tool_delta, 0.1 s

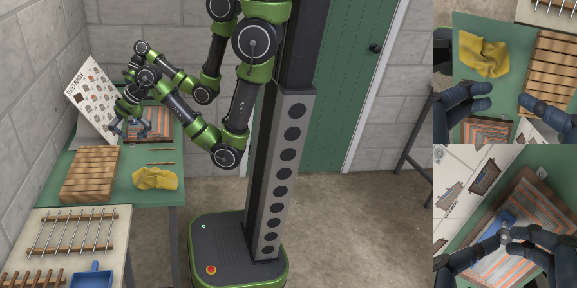R -353 683 1368, 0 100 0, 62 0 78, 8, tips 0 -14 129, 12 14 130, -12 7 131. L -262 604 915, -1 100 -1, -98 -1 -20, 33, tips 0 25 129, 12 -24 131, -12 -24 130. Base. Camera 1583, 3 56 83, 100 -5 0

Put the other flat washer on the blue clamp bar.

R499499501506501500492t500504498i500498499m500499500 L500500500500500500499t500500500i500500500m500500500 B500500500
